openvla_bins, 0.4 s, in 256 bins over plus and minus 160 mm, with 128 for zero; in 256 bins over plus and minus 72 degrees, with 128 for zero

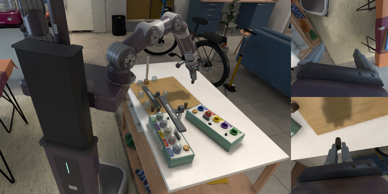R 325 -132 1334, 27 71 65, -30 -58 76, 17. L -687 -321 1244, -6 81 58, -97 -17 14, 94. Base. Camera 803, 6 -81 -58

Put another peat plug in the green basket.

158 172 60 128 132 132 46 128 128 128 128 128 128 255 128 128 128
